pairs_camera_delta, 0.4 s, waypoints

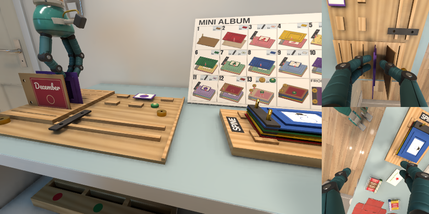R 327 -40 76, 0 93 36, -19 -35 92, 113, tips 0 -66 145, 12 64 147, -12 65 147. L -253 -94 394, 2 93 37, -25 37 -90, 18, tips 0 18 145, 12 -17 147, -12 -17 147. Base. Head 30 21. Camera 1019, 0 -93 -36

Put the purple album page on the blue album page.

R: position x=+0 y=+0 z=+0 thumb thumb_x=+0 thumb_y=+0 thumb_z=+0 index index_x=+0 index_y=+0 index_z=+0 middle middle_x=+0 middle_y=+0 middle_z=+0 | L: position x=+0 y=+3 z=+2 rotation rx=+0.1 ry=+0.0 rz=+0.0 grip=-6 thumb thumb_x=+0 thumb_y=-4 thumb_z=+1 index index_x=+0 index_y=+5 index_z=+0 middle middle_x=+0 middle_y=+5 middle_z=+0 | base forward=+0 left=+0 turn_left=+0.0 | head pan=+0.1 tilt=-0.1
